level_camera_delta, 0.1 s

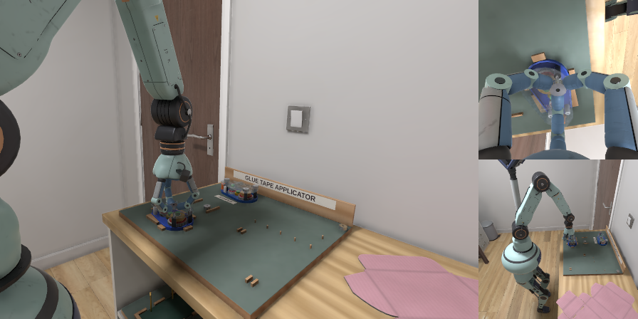R -160 282 613, 0 100 -1, -100 0 -2, 16, tips 0 -17 132, 14 7 132, -14 7 132. Base. Camera 357, 1 23 97, 100 -4 0

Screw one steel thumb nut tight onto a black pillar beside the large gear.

R500506500500500500485t500504498i494497496m506497496 B500500500
